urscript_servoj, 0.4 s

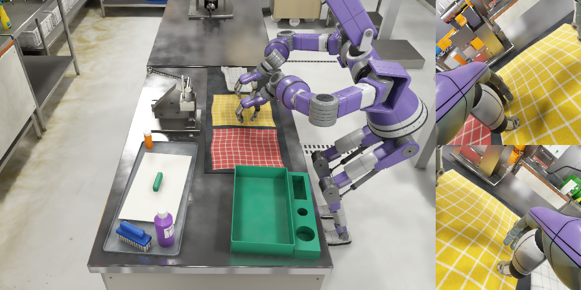R joints 109 38 -78 117 -140 87 -105, 559 -78 25, 10 0 -99, 99 -1 10, 30, tips 15 24 124, 21 70 125, 4 70 125, -13 70 122. L joints 130 42 -103 117 47 -72 84, 561 98 24, 10 0 -99, -99 2 -10, 30, tips 15 -24 124, 21 -69 125, 4 -69 126, -12 -70 122. Torso joints 317. Base. Camera 699 1427 958, -1 -77 -63, -100 0 0
servoj([1.9061, 0.6654, -1.3571, 2.0349, -2.4509, 1.5234, -1.8268]) # right
rq_move(174) # right
set_thumb([0.015, 0.024, 0.124]) # right
set_index([0.021, 0.070, 0.125]) # right
set_middle([0.004, 0.070, 0.125]) # right
set_ring([-0.013, 0.070, 0.122]) # right
servoj([2.2728, 0.7344, -1.7902, 2.0472, 0.8262, -1.2593, 1.4734]) # left
rq_move(175) # left
set_thumb([0.015, -0.024, 0.124]) # left
set_index([0.021, -0.069, 0.125]) # left
set_middle([0.004, -0.069, 0.126]) # left
set_ring([-0.012, -0.070, 0.122]) # left
set_torso([0.317])
set_base([0.000, 0.000, 0.0000])

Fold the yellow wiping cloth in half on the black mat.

servoj([1.8985, 0.6452, -1.3651, 1.9538, -2.4569, 1.4717, -1.8620]) # right
rq_move(195) # right
set_index([0.021, 0.069, 0.126]) # right
set_middle([0.004, 0.069, 0.125]) # right
servoj([2.2521, 0.7071, -1.7919, 1.9646, 0.8284, -1.2169, 1.4387]) # left
rq_move(200) # left
set_thumb([0.014, -0.024, 0.125]) # left
set_torso([0.319])
set_base([0.000, 0.000, 0.0001])
